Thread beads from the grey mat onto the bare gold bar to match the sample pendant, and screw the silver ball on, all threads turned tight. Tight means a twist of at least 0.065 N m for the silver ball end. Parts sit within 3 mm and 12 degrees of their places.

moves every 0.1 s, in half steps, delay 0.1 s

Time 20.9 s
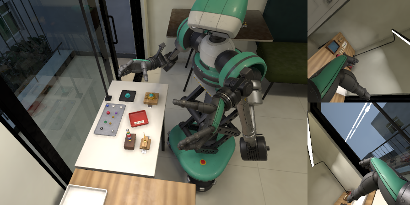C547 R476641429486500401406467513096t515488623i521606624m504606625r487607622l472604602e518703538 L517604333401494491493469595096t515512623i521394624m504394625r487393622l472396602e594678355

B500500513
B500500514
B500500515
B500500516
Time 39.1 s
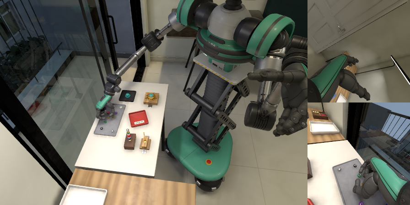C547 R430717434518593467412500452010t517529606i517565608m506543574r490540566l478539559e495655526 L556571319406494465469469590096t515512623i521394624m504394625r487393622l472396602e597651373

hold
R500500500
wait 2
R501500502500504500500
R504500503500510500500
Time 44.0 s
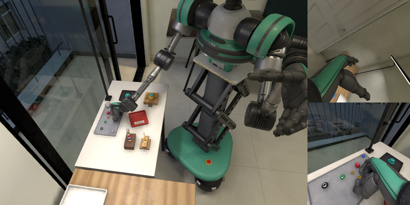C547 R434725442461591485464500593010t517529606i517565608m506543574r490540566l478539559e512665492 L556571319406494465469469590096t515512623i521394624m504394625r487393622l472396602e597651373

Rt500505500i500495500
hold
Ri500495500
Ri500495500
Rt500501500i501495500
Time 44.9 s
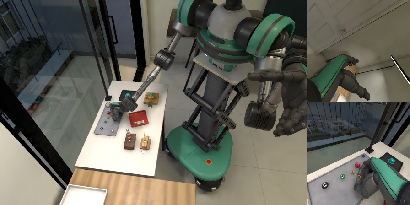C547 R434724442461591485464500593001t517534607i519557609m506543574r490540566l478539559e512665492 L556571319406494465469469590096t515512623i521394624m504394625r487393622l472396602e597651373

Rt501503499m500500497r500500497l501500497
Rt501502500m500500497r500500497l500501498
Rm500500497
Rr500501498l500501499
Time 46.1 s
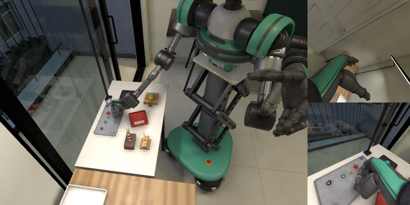C547 R440715437462591483461500592001t518534607i519556608m507544569r490541561l479540555e514667492 L556571319406494465469469590096t515512623i521394624m504394625r487393622l472396602e597651373

R573466436500488500500
R571466436500488500500
R571466435500488500500
R571466435500486500500e512492470
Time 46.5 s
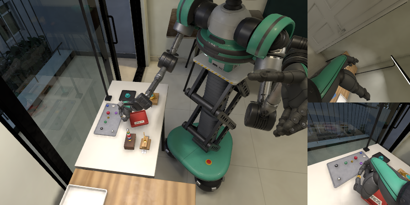C547 R453708425463591480454500589001t518534607i519556608m507544569r490541561l479540555e518667488 L556571319406494465469469590096t515512623i521394624m504394625r487393622l472396602e597651373

R571466435500486500500e491482473
R570466437500488500500e482474471
R571466436502488499500e481468465
R571468439501486497500e483466461
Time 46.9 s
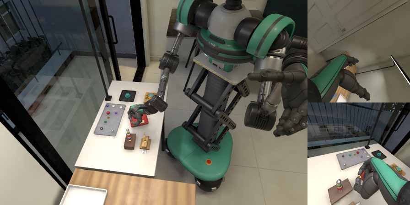C547 R469701411464590477445500584001t518534607i519556608m507544569r490541561l479540555e518663482 L556571319406494465469469590096t515512623i521394624m504394625r487393622l472396602e597651373

R562470445499488498500e486466462
R552474455499490498500e490468465
R536484469e494476474
R519492484500496500500e495484485
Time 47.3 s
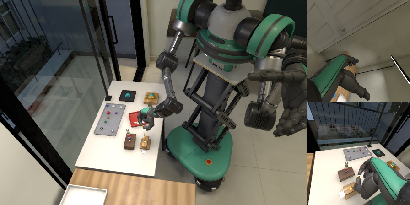C547 R483694398467591474438500579001t518534607i519556608m507543569r490541561l479540555e515655473 L556571319406494465469469590096t515512623i521394624m504394625r487393622l472396602e597651373

R507496492e495490494
R502500499e493494499
R498502501e491494500
R498502501e492494502
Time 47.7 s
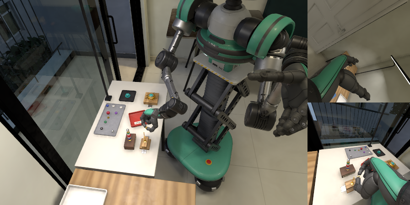C547 R485694396467591474437500578001t518534607i519556608m507543569r490541561l479540555e513653472 L556571319406494465469469590096t515512623i521394624m504394625r487393622l472396602e597651373

R499502503e494496501
Re498500501
hold
hold
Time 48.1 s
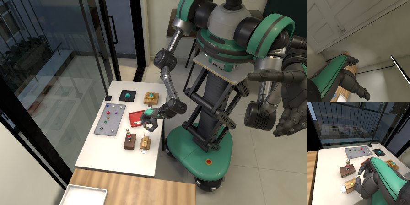C547 R485694396467591474437500578001t518534607i519556608m507543569r490541561l479540555e513653472 L556571319406494465469469590096t515512623i521394624m504394625r487393622l472396602e597651373

R494506496
R485510492e494490492
R482512491e489486492
R483512493e490486494
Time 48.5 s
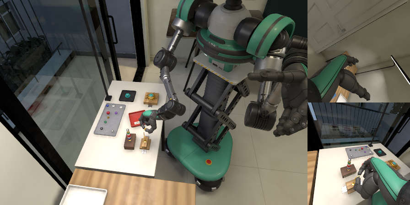C547 R482696395467591474437500578001t518534607i519556608m507543569r490541561l479540555e512651471 L556571319406494465469469590096t515512623i521394624m504394625r487393622l472396602e597651373

R489512496t499503498e494490496
R497510499e496494497
R501510502e497496499
R500512500e497496499
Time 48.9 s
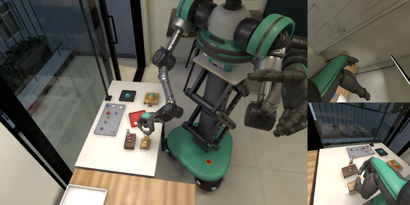C547 R481699395467591474437500578001t517534606i518557608m507543569r490541561l479540555e511650471 L556571319406494465469469590096t515512623i521394624m504394625r487393622l472396602e597651373

R500520500e496494497
R502532499e496492495
R500544500e498490492
R500554500e504492489
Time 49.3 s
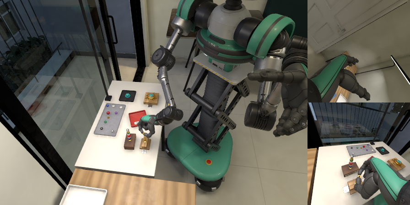C547 R481706395467591474437500578001t517534606i518557608m507543569r490541561l479540555e510648469 L556571319406494465469469590096t515512623i521394624m504394625r487393622l472396602e597651373

R500554500e509494487
R503550501e514500489
R502534499e514504493
R500520500t500502499i500498499
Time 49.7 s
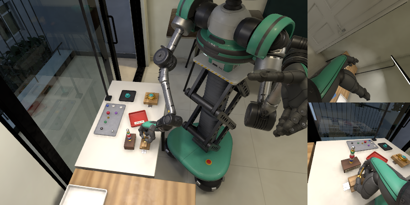C547 R481716395467591474437500578001t517534606i518557608m507543569r490541561l479540555e513648467 L556571319406494465469469590096t515512623i521394624m504394625r487393622l472396602e597651373

R501508502t500501500i500499500
R500502500t500499500i500501500
Rt500498500
Rt500497500i500503500
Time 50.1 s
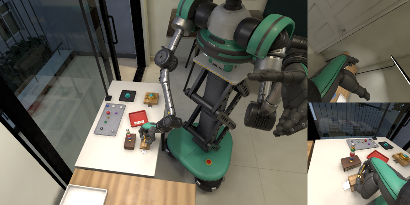C547 R481717395467591474437500578002t517533606i518557608m507543569r490541561l479540555e514648467 L556571319406494465469469590096t515512623i521394624m504394625r487393622l472396602e597651373

Rt500494500i499507499m500500502r500500502l500500501
Rt500494500i499509499l500499502
Rt500497500m500500504r500499503l500499503
Rm500500504r500500502
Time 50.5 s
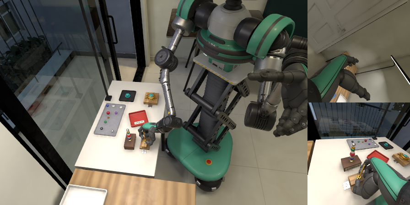C547 R481717395467591474437500578012t517527606i518565607m507543570r490541563l478540557e514648467 L556571319406494465469469590096t515512623i521394624m504394625r487393622l472396602e597651373

Rr500500502l500500502
Rr500500502
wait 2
R504488503
R504472505
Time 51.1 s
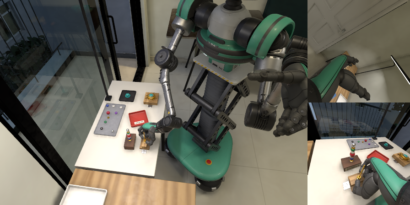C547 R481717395467591474437500578013t517527606i517567607m507543574r490540566l478539559e513648467 L556571319406494465469469590096t515512623i521394624m504394625r487393622l472396602e597651373

R508448507
R508430512e460482519
R497426526502500499500e450478529
R481434543503502496500e447484541
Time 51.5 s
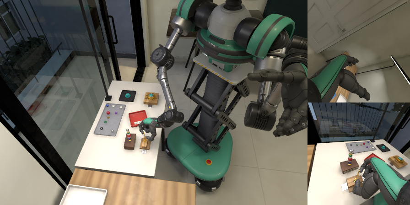C547 R482705397467591473437500578013t517527606i517567607m507543574r490540566l478539559e505645472 L556571319406494465469469590096t515512623i521394624m504394625r487393622l472396602e597651373

R458460560e446492557
R439488572503502496500e448498567
R431506578505504496500e454500571
R431514578e462500572
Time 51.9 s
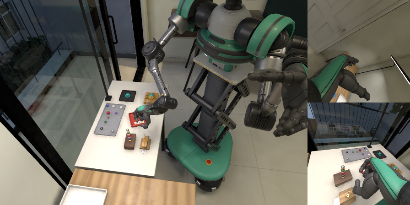C547 R473698410469592475438500579013t517527606i517567607m507543574r490540566l478539559e494645486 L556571319406494465469469590096t515512623i521394624m504394625r487393622l472396602e597651373

R432520575503502496500e468498571
R434524574503502496500e474498566
R436526573503502496500e480498563
R436528573503502496500e483496562
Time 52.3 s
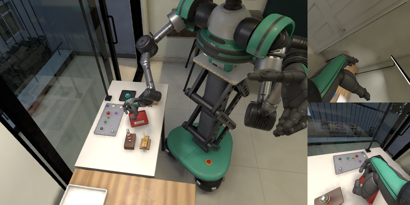C547 R458703427471593478440500580013t517527606i517567607m507543574r490540566l478539559e488644501 L556571319406494465469469590096t515512623i521394624m504394625r487393622l472396602e597651373

R433528573503502496500e486494558
R433528573504504498500e489492554
R436528573e490492552
R436528573501502497500
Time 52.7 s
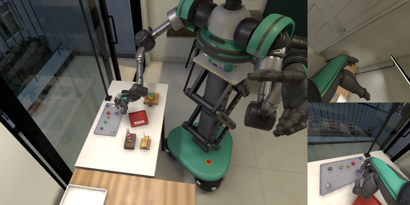C547 R446708441473594480441500581013t517527606i517567607m507543574r490540566l478539559e486643510 L556571319406494465469469590096t515512623i521394624m504394625r487393622l472396602e597651373

R436526573503502496500
R438524570503502496500
R447522557
R459516544502502499500
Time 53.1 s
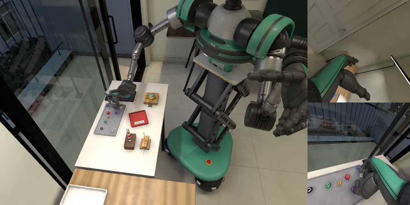C547 R431715458475595482443500582013t517527606i517567607m507543574r490540566l478539559e485642521 L556571319406494465469469590096t515512623i521394624m504394625r487393622l472396602e597651373

R477508527
R490504512
R495504504
R499502503
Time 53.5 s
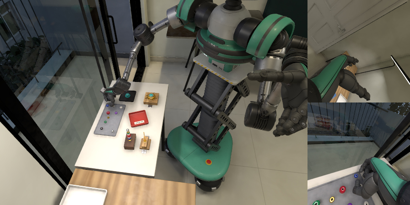C547 R426717463475595483443500582013t517527606i517567607m507543574r490540566l478539559e485642522 L556571319406494465469469590096t515512623i521394624m504394625r487393622l472396602e597651373

hold
hold
hold
R495508503
R489516505
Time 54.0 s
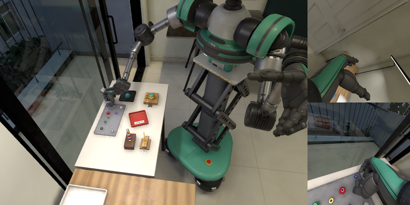C547 R426718464475595483443500582013t517527606i517567607m507543574r490540566l478539559e485642522 L556571319406494465469469590096t515512623i521394624m504394625r487393622l472396602e597651373

R488526508e500500491
R488530508
R491524504
R498518501
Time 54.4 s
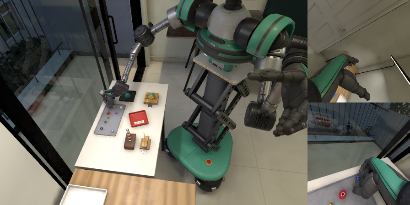C547 R423723465475595483443500582013t517527606i517567607m507543574r490540566l478539559e486643520 L556571319406494465469469590096t515512623i521394624m504394625r487393622l472396602e597651373

R500508500
Ri500500501
R503502501499500498500t501503500i500498501
Rt500505500i500496501
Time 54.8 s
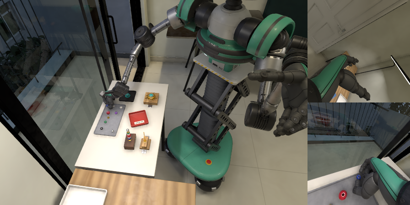C547 R423724465475595483443500582012t517528606i518566607m507543574r490540566l478539559e486643520 L556571319406494465469469590096t515512623i521394624m504394625r487393622l472396602e597651373

R500504500i500496501
Rt500503500i500496500
Ri500496501
Rt500501500i500496501
